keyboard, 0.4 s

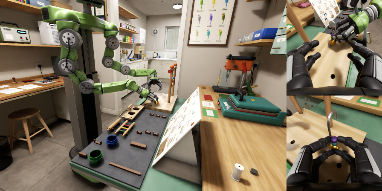R 112 384 1022, 83 53 19, 22 0 -98, 12, tips 18 -14 146, 18 14 146, -18 7 143, -18 -5 143. L 116 322 1151, 2 40 -92, -100 4 0, 75, tips 19 46 146, 18 -45 146, -18 -45 146, -18 45 147. Base. Camera 462, 1 33 94, 100 -3 0

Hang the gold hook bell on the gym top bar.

R> d8 r58 s2 i1 e2 x12
